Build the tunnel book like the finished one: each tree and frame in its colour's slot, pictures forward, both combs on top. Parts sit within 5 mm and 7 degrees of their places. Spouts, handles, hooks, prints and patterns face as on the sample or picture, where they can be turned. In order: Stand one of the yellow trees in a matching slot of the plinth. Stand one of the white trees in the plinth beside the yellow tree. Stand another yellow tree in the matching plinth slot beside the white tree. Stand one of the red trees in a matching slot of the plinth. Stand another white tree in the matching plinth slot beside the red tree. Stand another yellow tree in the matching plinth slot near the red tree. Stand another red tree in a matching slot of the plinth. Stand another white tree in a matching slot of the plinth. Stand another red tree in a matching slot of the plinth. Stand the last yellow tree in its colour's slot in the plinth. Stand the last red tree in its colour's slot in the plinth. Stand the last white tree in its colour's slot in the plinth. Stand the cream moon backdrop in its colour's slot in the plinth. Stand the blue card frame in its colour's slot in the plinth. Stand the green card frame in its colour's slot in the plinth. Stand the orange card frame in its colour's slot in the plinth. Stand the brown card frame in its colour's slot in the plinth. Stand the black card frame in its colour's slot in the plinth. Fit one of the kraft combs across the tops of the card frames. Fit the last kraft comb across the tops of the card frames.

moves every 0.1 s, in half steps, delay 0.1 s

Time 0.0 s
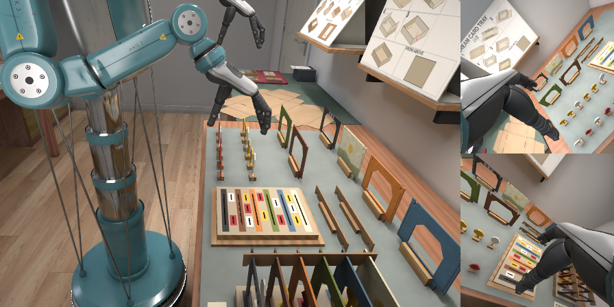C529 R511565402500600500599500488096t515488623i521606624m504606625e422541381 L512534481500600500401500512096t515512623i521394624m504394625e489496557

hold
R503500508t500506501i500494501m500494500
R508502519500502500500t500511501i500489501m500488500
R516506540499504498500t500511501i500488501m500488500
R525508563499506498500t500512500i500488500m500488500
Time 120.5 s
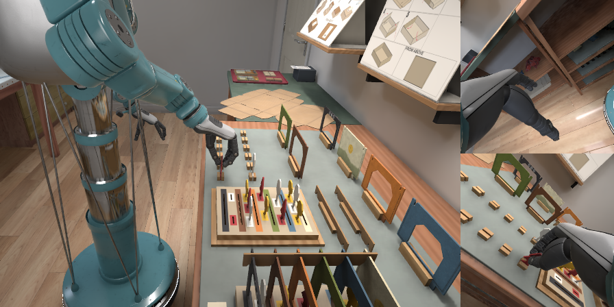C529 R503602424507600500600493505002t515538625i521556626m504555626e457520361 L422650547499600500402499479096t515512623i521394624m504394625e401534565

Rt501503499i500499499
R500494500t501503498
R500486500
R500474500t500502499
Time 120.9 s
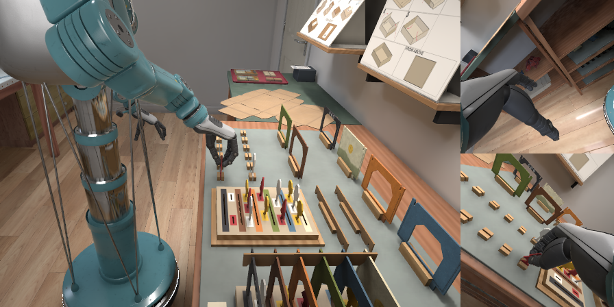C529 R503602424506600500600494505000t515539625i521555625m504555625e457520361 L422650547499600500402499479096t515512623i521394624m504394625e401534565

R500468500
R500472500
R500480500
hold
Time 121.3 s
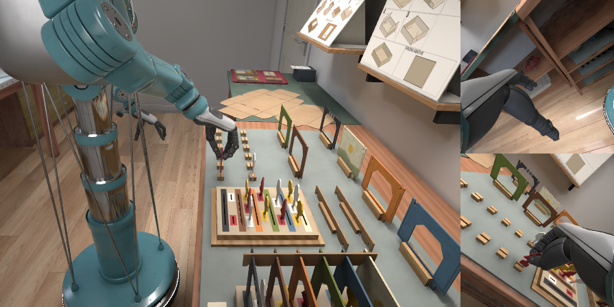C529 R503596425507600500600493505000t515540624i521555625m504555625e458518359 L422650547499600500402499479096t515512623i521394624m504394625e401534565

hold
hold
R503494490498500501500
R504488478496500501500
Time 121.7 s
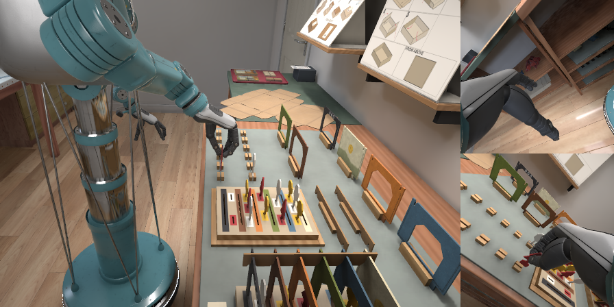C529 R503595424506600500600494505000t515540624i521555625m504555625e458517359 L422650547499600500402499479096t515512623i521394624m504394625e401534565

R510486451494500499500
R514488426493498497500e493456459
R514494406493498497500e488446452
R516498398494500499500
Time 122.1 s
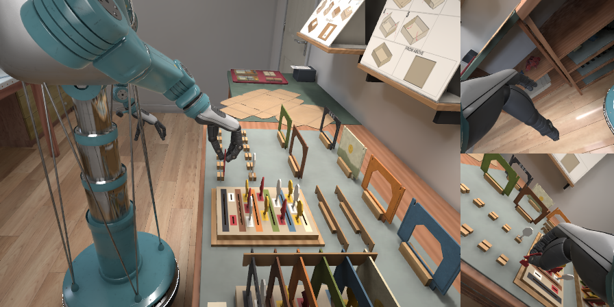C529 R506592412507600496600493506000t515540624i521555625m504555625e457511353 L422650547499600500402499479096t515512623i521394624m504394625e401534565

R518500394494500499500
R518502394493498497500
R515506401492498499500
R514510414492500499500
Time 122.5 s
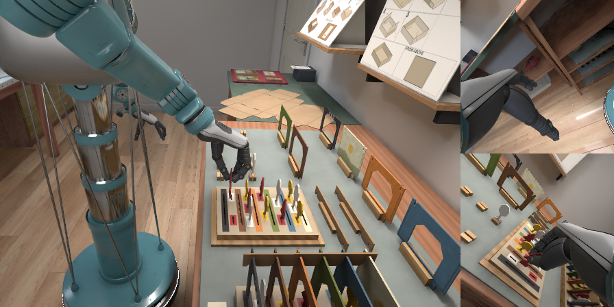C529 R509592389509599491599492508000t515540624i521555625m504555625e452500344 L422650547499600500402499479096t515512623i521394624m504394625e401534565

R510514441494500499500
R506516467494500499500
R502510486
R500504497
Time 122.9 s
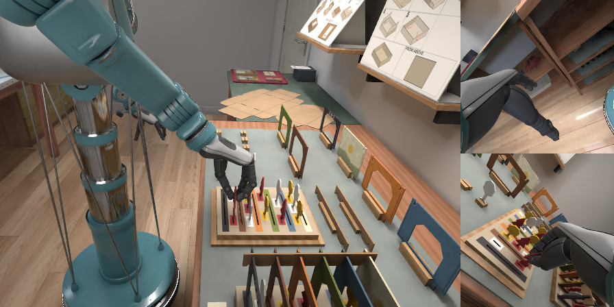C529 R511595378509599487599492508000t515540624i521555625m504555625e450497342 L422650547499600500402499479096t515512623i521394624m504394625e401534565

hold
hold
R498504501
R498508501
R500510500
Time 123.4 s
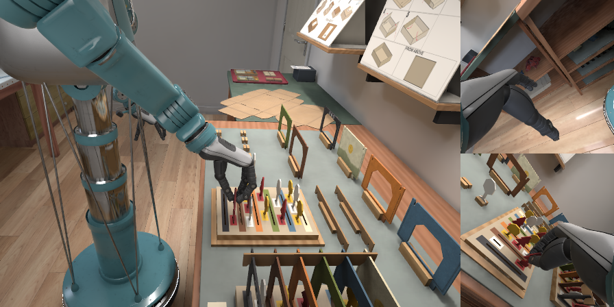C529 R511596378509599486599492508000t515540624i521555625m504555625e451498342 L422650547499600500402499479096t515512623i521394624m504394625e401534565

R500510500
R500508503
R501506504503500500500
R500504497510500500500
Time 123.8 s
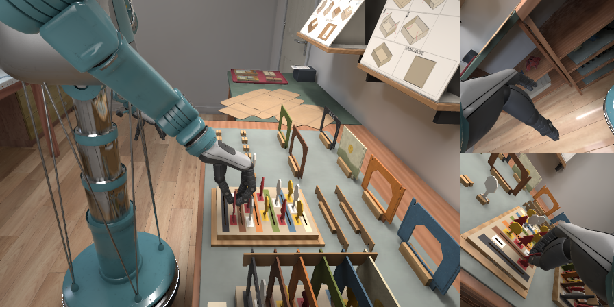C529 R511598378509599487599492508000t515540624i521555625m504555625e451499343 L422650547499600500402499479096t515512623i521394624m504394625e401534565

R500504490517500500500
R500502490513500501500
hold
hold
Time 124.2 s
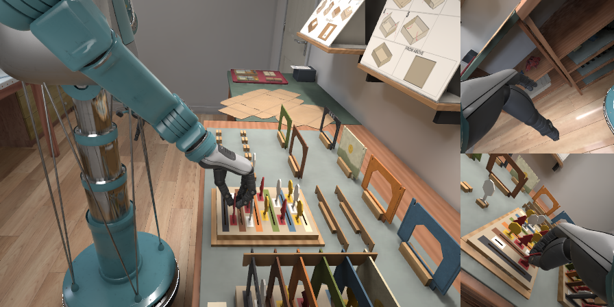C529 R511598377509599495599492507000t515540624i521555625m504555625e450499342 L422650547499600500402499479096t515512623i521394624m504394625e401534565

hold
R500506497504500499500
R500512493509500499500
R500514493512500499500
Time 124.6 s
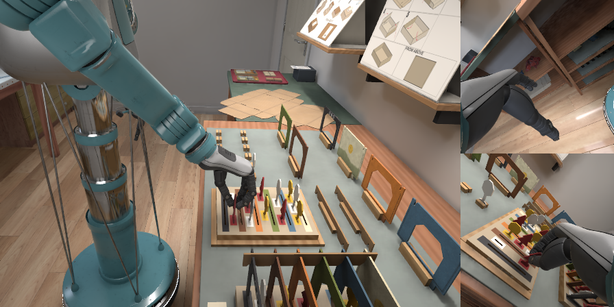C529 R511599377509600497599491507000t515540624i521555625m504555625e449499342 L422650547499600500402499479096t515512623i521394624m504394625e401534565

R501512494510500500500t500501500
Ri500499500
R499502498503500500500t500499500i500501500m500501500
Rt500499500i500502500m500502500
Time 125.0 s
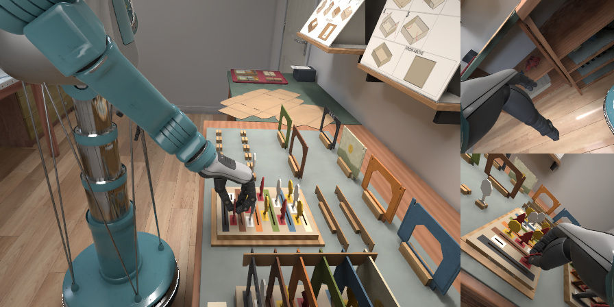C529 R511601376509600503599491507001t515539624i521555626m504555625e448500342 L422650547499600500402499479096t515512623i521394624m504394625e401534565

Rt500498500i500503500m500503500
Rt500497500i500503500m500503500
Rt500495500i500505500m500505500
Rt500495500
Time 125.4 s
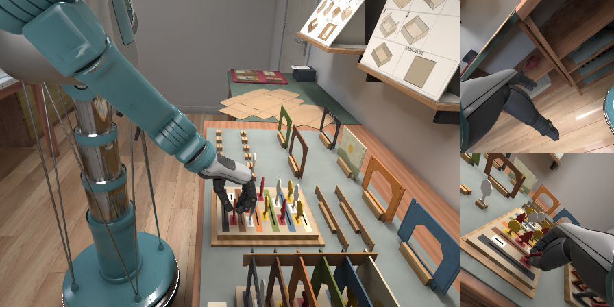C529 R511601376509600503599491506006t515537624i521558625m504558625e448500342 L422650547499600500402499479096t515512623i521394624m504394625e401534565

hold
hold
R501498502
R501488502
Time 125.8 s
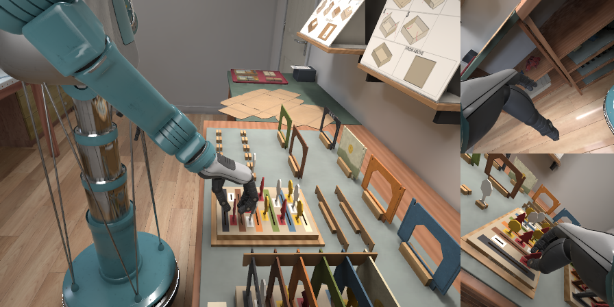C529 R511601376509600503599491506014t515533624i521561625m504561625e448500342 L422650547499600500402499479096t515512623i521394624m504394625e401534565

R501472504
R504448517
R510434535
R520446562498500501500e522484504
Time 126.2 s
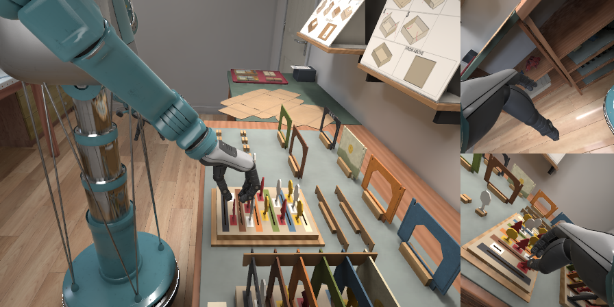C529 R512593379509600503599491506014t515532624i521561625m504562625e448496340 L422650547499600500402499479096t515512623i521394624m504394625e401534565

R526468587497500502500
R532484603
R531496606500502503500
R534500606
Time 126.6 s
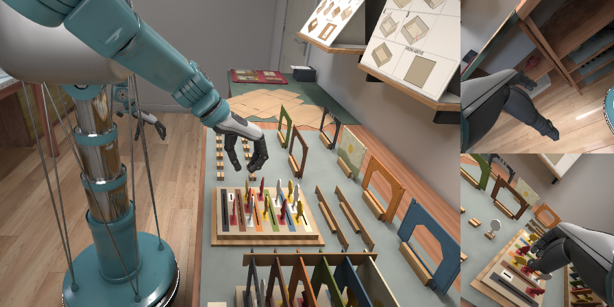C529 R518587397508600502599492506014t515532624i521561625m504562625e454497344 L422650547499600500402499479096t515512623i521394624m504394625e401534565

R533500604498500501500
R531502598498500501500e548544564
R526508587498502501500e543536563
R517514562
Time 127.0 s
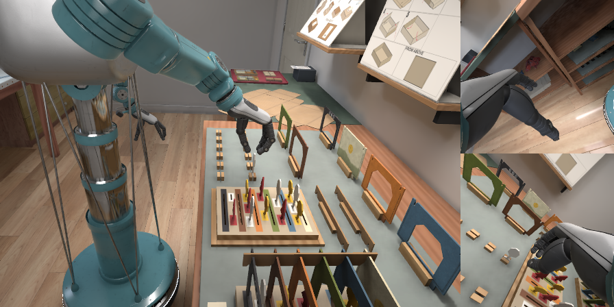C529 R524587419506600501600494505014t515532624i521561625m504562625e464508356 L422650547499600500402499479096t515512623i521394624m504394625e401534565

R509514533
R504510512
R501504502500500500500
hold
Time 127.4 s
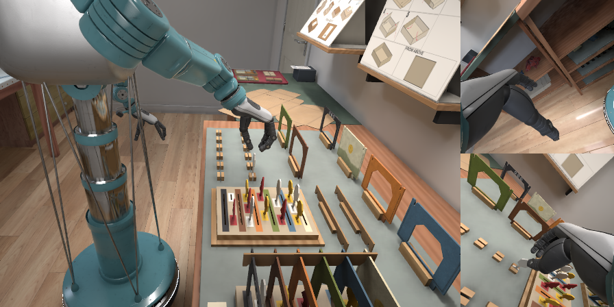C529 R526590426506600500600494505014t515532624i521561625m504562625e468513364 L422650547499600500402499479096t515512623i521394624m504394625e401534565

R500500500
hold
Re486516500
Re470532502
R500500500e461540503
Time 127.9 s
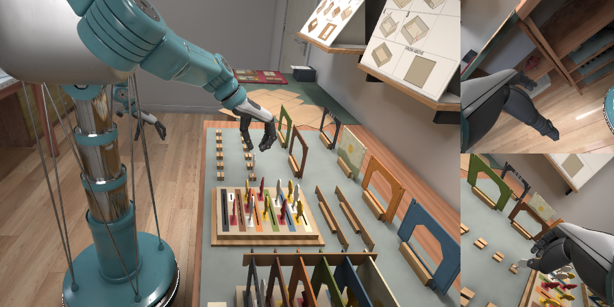C529 R526590426506600500600494505014t515532624i521561625m504562625e467514364 L422650547499600500402499479096t515512623i521394624m504394625e401534565

Re459540507
Re459540512
Re457540516
Re455542520
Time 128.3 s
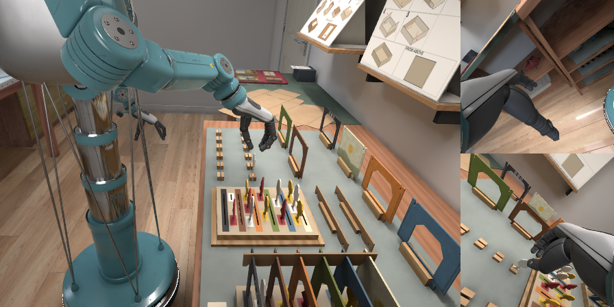C529 R526590426506600500600494505014t515532624i521561625m504562625e459522366 L422650547499600500402499479096t515512623i521394624m504394625e401534565

Re454542525
Re455540530
Re456538534
Re455538540
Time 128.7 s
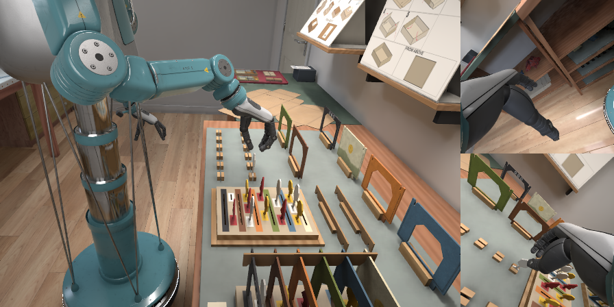C529 R526590426506600500600494505014t515532624i521561625m504562625e449531371 L422650547499600500402499479096t515512623i521394624m504394625e401534565

Re464530536
hold
R500500500
hold
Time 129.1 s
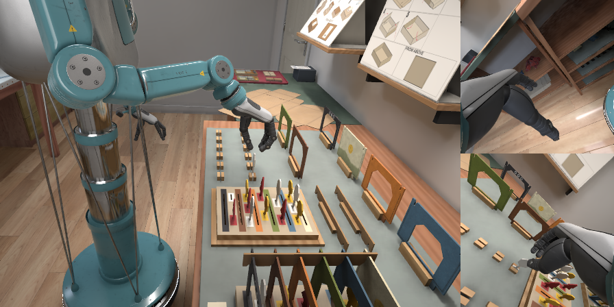C529 R526590425506600500600494505014t515532624i521561625m504562625e442537377 L422650547499600500402499479096t515512623i521394624m504394625e401534565

hold
R498508501
R498518501
R498534501
R500542500
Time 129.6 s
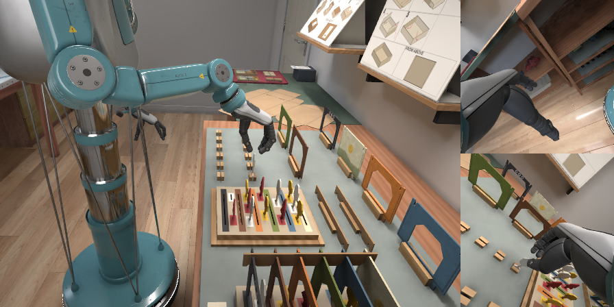C529 R526592426506600500600494505014t515532624i521561625m504562625e442537378 L422650547499600500402499479096t515512623i521394624m504394625e401534565

R500536500
R500526500
R500514500
hold
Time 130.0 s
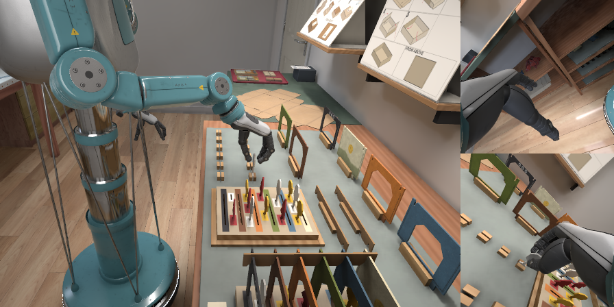C529 R526599426506600500600494505014t515532624i521561625m504562625e441538380 L422650547499600500402499479096t515512623i521394624m504394625e401534565

hold
Rt500504500i500497500m500498500
Rt500506500i500495500m500496500
Ri500495500m500496500
Rt500505500i500494500m500495500
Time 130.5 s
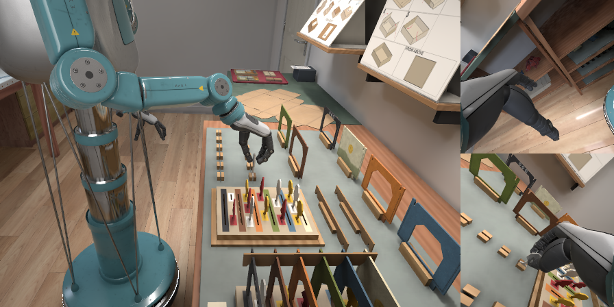C529 R526599426506600500600494505007t515536624i521558626m504559625e441538380 L422650547499600500402499479096t515512623i521394624m504394625e401534565

Rt500505500i500494500m500495500
Rt500505500i500494500m500495500
Rt500500499i500499499m500495500
Rt501504498i500496498m500500499
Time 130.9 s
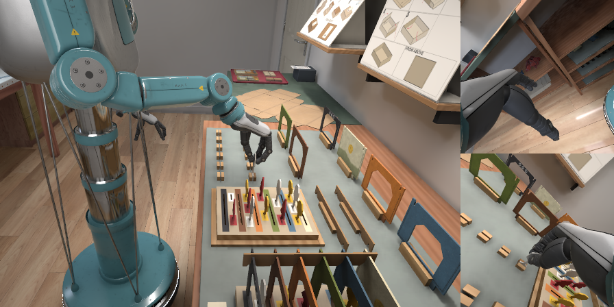C529 R526599426506600500600494505000t515539625i521554627m504554626e441538380 L422650547499600500402499479096t515512623i521394624m504394625e401534565

R500500500
R500494500i500499499
R500486500
R500474500
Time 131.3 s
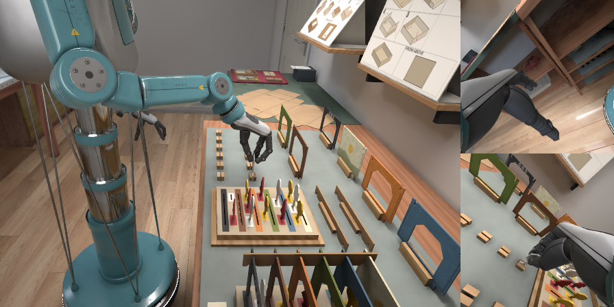C529 R526598426506600500600494505001t515537625i521551626m504554625e441538380 L422650547499600500402499479096t515512623i521394624m504394625e401534565

R500468500
R500470500
R500480500
R500490500
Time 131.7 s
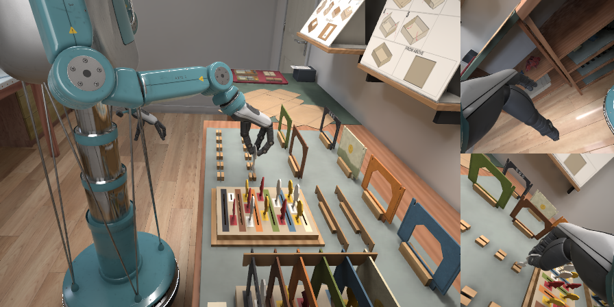C529 R526592426506600500600494505000t514537625i521550626m504555625e442538378 L422650547499600500402499479096t515512623i521394624m504394625e401534565

hold
hold
hold
R498494494497502500500
R491488484496506501500t501506499i500501500m500498500
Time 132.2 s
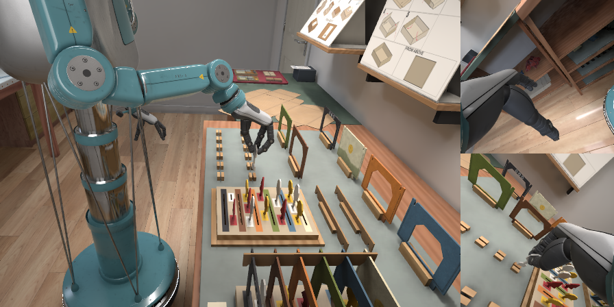C529 R526592426506600500600494505000t514537625i521550626m504555625e442537378 L422650547499600500402499479096t515512623i521394624m504394625e401534565

R479486463493510500500
R466490446490514500500
R459494429490514500500
R454498422490514500500
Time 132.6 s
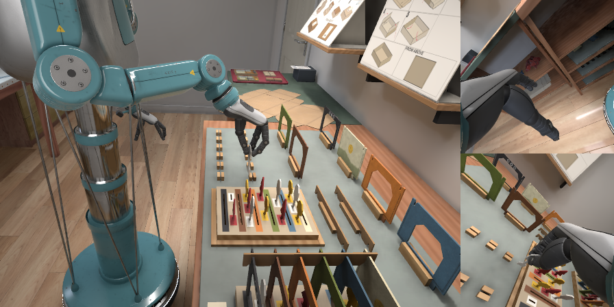C529 R520589417506600494600494497000t514537625i521550626m504555625e438537374 L422650547499600500402499479096t515512623i521394624m504394625e401534565

R457504425487516499500
R464510435488516501500
R476514456491512501500
R487516478493508500500
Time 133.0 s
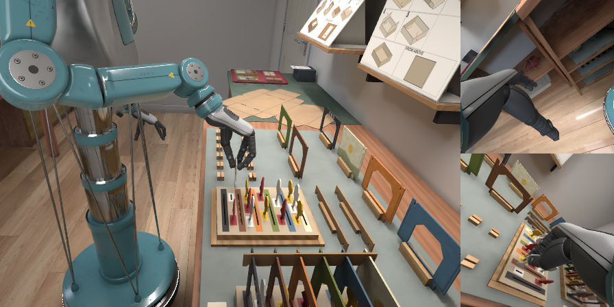C529 R512590401505599485599493487000t514537625i521550626m504555625e428534367 L422650547499600500402499479096t515512623i521394624m504394625e401534565

R494510492
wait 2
R500500500
R500502500
R499506498
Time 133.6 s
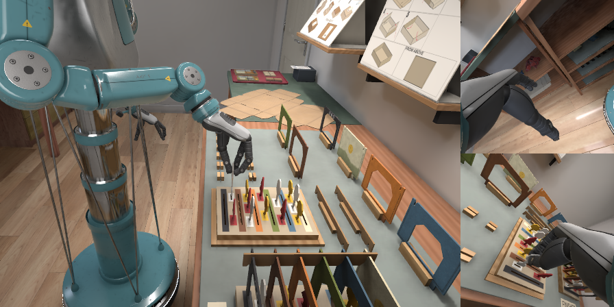C529 R511592399505598483599493484000t514537625i521550626m504555625e426534367 L422650547499600500402499479096t515512623i521394624m504394625e401534565

R499510498
R499510498
R500508500
R501508502
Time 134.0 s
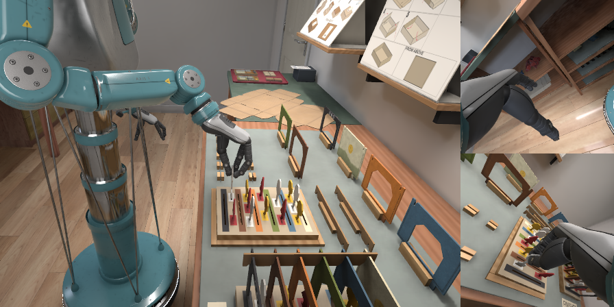C529 R511593399505598483599493485000t514537625i521550626m504555625e426535367 L422650547499600500402499479096t515512623i521394624m504394625e401534565

R501506502
R499506496510500500500e501490484
R499504488518500502500
R501502487513500501500
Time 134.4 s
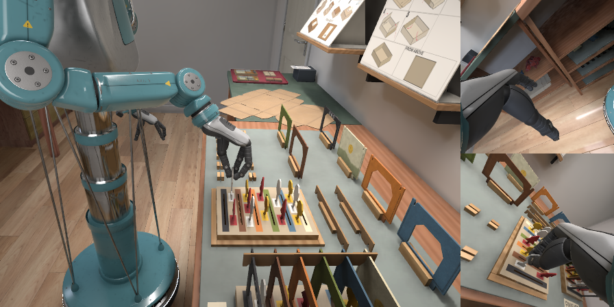C529 R511595399505599486599493484000t514537625i521550626m504555625e426534366 L422650547499600500402499479096t515512623i521394624m504394625e401534565

hold
hold
hold
R500506500503500500500
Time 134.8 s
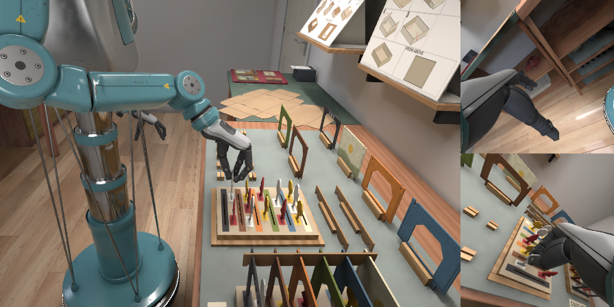C529 R511595398504600491599494484000t514537625i521550626m504555625e426532364 L422650547499600500402499479096t515512623i521394624m504394625e401534565

R500510497506498501500
R502512496506498501500
R502512496504498502500t502505499
Rt501502500m500499500
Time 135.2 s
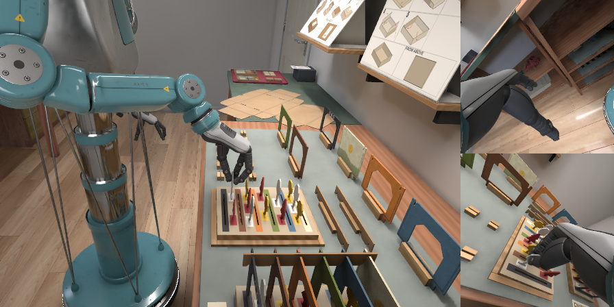C529 R511597397504600494599495485000t514537625i521551626m504555625e426532363 L422650547499600500402499479096t515512623i521394624m504394625e401534565

R499502498t500499500m500501500
Rt500499500i500502501m500502500
Rt500498500i500503501m500503500
Rt500498500i500505501m500503500
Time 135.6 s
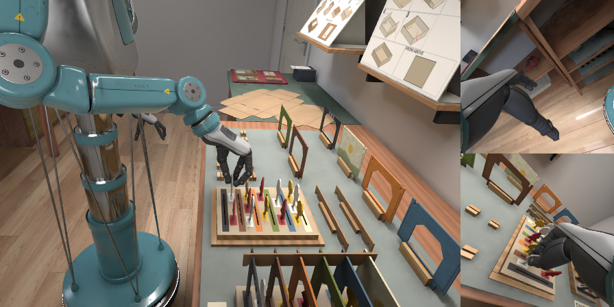C529 R511598397503600495599496485002t514536626i521550625m504555625e426532363 L422650547499600500402499479096t515512623i521394624m504394625e401534565

Rt500495499i500511501m500506500
Rt501496499i500511500m500506500
Rm500503500
Rt501499499
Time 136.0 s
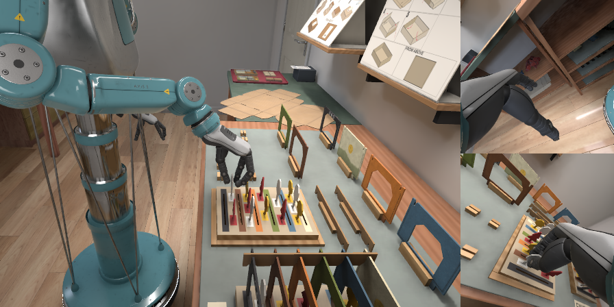C529 R511598397503600495599496485012t514532625i521557627m504561625e426532363 L422650547499600500402499479096t515512623i521394624m504394625e401534565

Ri500502499
Rt500501500
R501498502
R501490502
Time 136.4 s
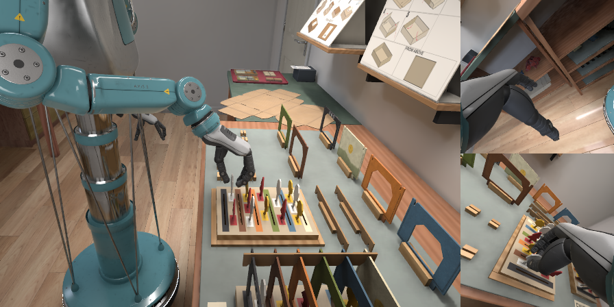C529 R511598397503600495599496485015t515531624i521562626m504562625e426532363 L422650547499600500402499479096t515512623i521394624m504394625e401534565

R500478500
R499456498
R500436500
R500426500
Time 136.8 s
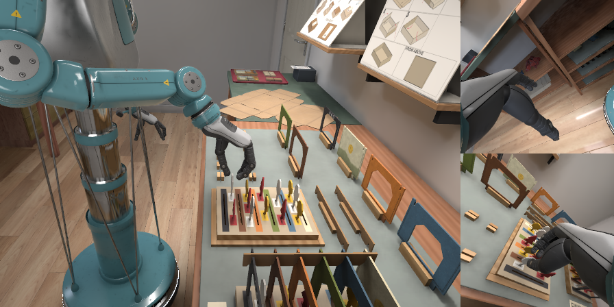C529 R511591397503600495599496485014t515532624i521562626m504562625e426531361 L422650547499600500402499479096t515512623i521394624m504394625e401534565

R500428500
R500446500
R500468500
R502484499
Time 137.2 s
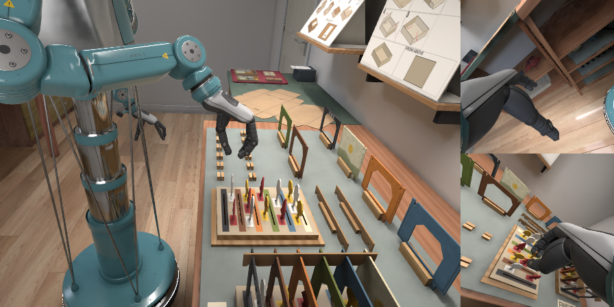C529 R511578397503600495599496485014t515532624i521562626m504562625e427527357 L422650547499600500402499479096t515512623i521394624m504394625e401534565

hold
hold
hold
B501499504
B502497516
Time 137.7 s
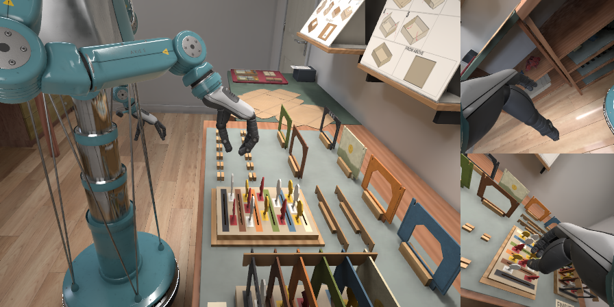C529 R511576397503600495599496485014t515532624i521562626m504562625e428527357 L422650547499600500402499479096t515512623i521394624m504394625e401534565

B503493533
B505490548
B507488559
B508487565
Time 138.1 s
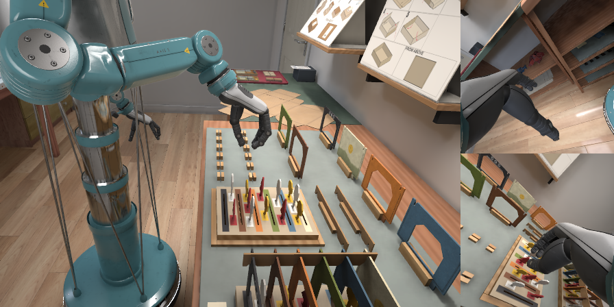C529 R520576407504600495600496497014t515532624i521562626m504562625e440527357 L415650546499600500405499468096t515512623i521394624m504394625e394534562

B507487565
B507488559
B506490550
B504493536
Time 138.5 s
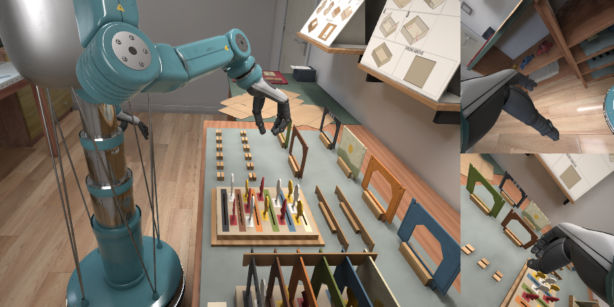C529 R534577426504600496599496516014t515532624i521562626m504562625e464527361 L403650542499600499413499450096t515512623i521394624m504394625e380534553

B502497519
hold
hold
hold
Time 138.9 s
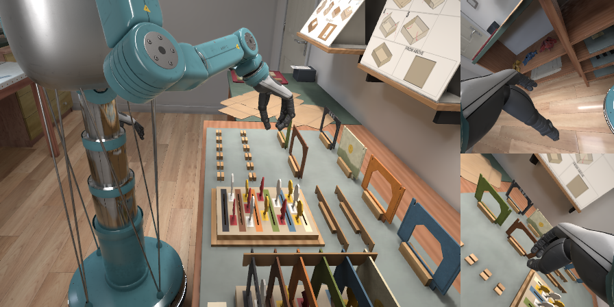C529 R537577432505600496598496521014t515532624i521562626m504562625e473527365 L400650541499600499416499446096t515512623i521394624m504394625e375534550

hold
hold
hold
hold
R514500502
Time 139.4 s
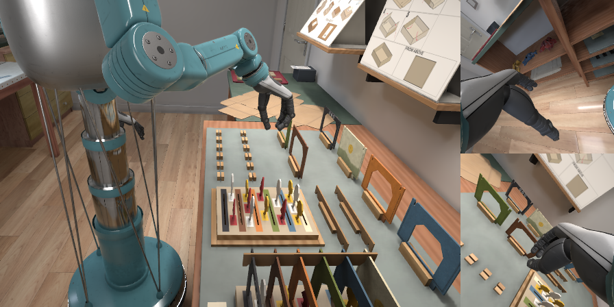C529 R537577431505600496598496521014t515532624i521562626m504562625e473527364 L401650541499600499416499446096t515512623i521394624m504394625e375534550

R531502505500502500500
R557504511502504499500
R580506516502506499500
R599508518502508499500
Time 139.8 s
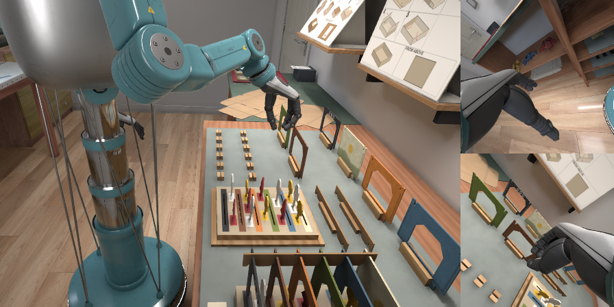C529 R543577433505600497598496519014t515532624i521562626m504562625e476528368 L401650541499600499416499446096t515512623i521394624m504394625e375534550

R606508521504508499500
R607508519504508499500
R608506521502508499500
R610506520500508497500
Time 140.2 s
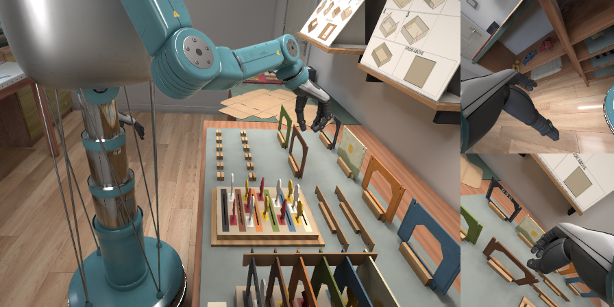C529 R565579437505600499599496514014t515532624i521562626m504562625e488529381 L401650541499600499416499446096t515512623i521394624m504394625e375534550

R608508521503508498500
R602508518503508498500
R592506515503506498500
R568504513500504497500
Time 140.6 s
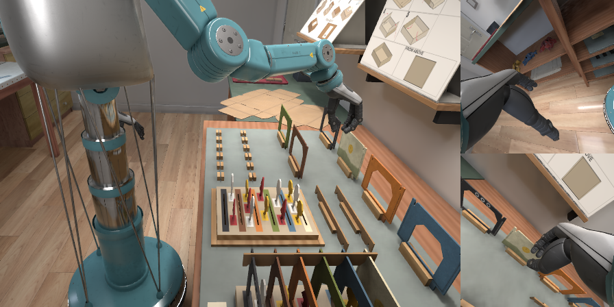C529 R588580441505600500600495508014t515532624i521562626m504562625e501525398 L401650541499600499416499446096t515512623i521394624m504394625e375534550

R542502507500504497500
R520502503
hold
hold
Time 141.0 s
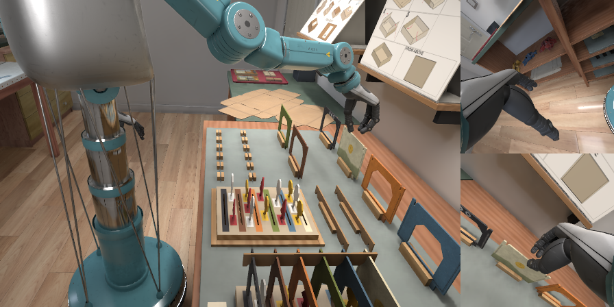C529 R598581443506600500600494505014t515532624i521562626m504562625e507520408 L401650541499600499416499446096t515512623i521394624m504394625e375534550

hold
R500514500
R500526500
R501532502
